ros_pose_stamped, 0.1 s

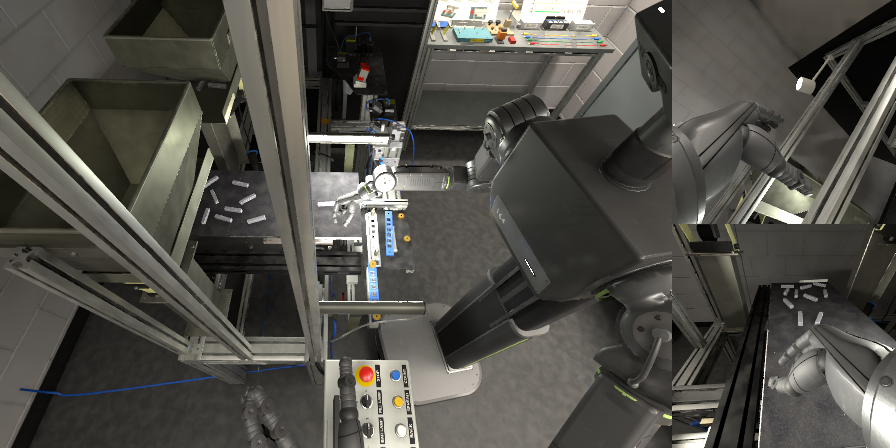R 400 -324 953, 32 55 -77, 85 -53 -3, 11, tips 13 23 105, 13 56 106, 6 37 62, -8 34 55, -18 33 50. L 548 194 1457, 15 -98 13, -88 -19 -43, 81, tips 13 10 103, 18 -89 104, 3 -89 105, -11 -90 102, -24 -88 86. Base. Camera 533 235 1793, -11 -55 -83, -99 17 2
right_pose: {position: {x: 0.4005, y: -0.3239, z: 0.9529}, orientation: {x: -0.825, y: -0.454, z: -0.288, w: 0.175}}
right_gripper: {position: 0.0109}
right_thumb: {thumb_x: 0.0127, thumb_y: 0.0228, thumb_z: 0.1047}
right_index: {index_x: 0.0125, index_y: 0.0561, index_z: 0.1057}
right_middle: {middle_x: 0.0056, middle_y: 0.0366, middle_z: 0.0620}
right_ring: {ring_x: -0.0080, ring_y: 0.0337, ring_z: 0.0552}
right_little: {little_x: -0.0175, little_y: 0.0330, little_z: 0.0497}
left_pose: {position: {x: 0.5480, y: 0.1935, z: 1.4566}, orientation: {x: 0.389, y: -0.531, z: 0.666, w: 0.351}}
left_gripper: {position: 0.0806}
left_thumb: {thumb_x: 0.0126, thumb_y: 0.0103, thumb_z: 0.1033}
left_index: {index_x: 0.0178, index_y: -0.0890, index_z: 0.1043}
left_middle: {middle_x: 0.0033, middle_y: -0.0895, middle_z: 0.1053}
left_ring: {ring_x: -0.0106, ring_y: -0.0901, ring_z: 0.1021}
left_little: {little_x: -0.0236, little_y: -0.0879, little_z: 0.0857}
base: {forward: 0.0000, left: 0.0000, turn_left: 0.000}

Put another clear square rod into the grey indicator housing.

right_pose: {position: {x: 0.4646, y: -0.3474, z: 0.9590}, orientation: {x: -0.877, y: -0.363, z: -0.285, w: 0.137}}
right_gripper: {position: 0.0115}
right_thumb: {thumb_x: 0.0128, thumb_y: 0.0226, thumb_z: 0.1047}
right_index: {index_x: 0.0124, index_y: 0.0559, index_z: 0.1057}
right_middle: {middle_x: 0.0056, middle_y: 0.0365, middle_z: 0.0620}
right_little: {little_x: -0.0173, little_y: 0.0330, little_z: 0.0498}
left_pose: {position: {x: 0.5480, y: 0.1935, z: 1.4565}, orientation: {x: 0.389, y: -0.532, z: 0.666, w: 0.350}}
base: {forward: -0.0001, left: -0.0001, turn_left: 0.000}
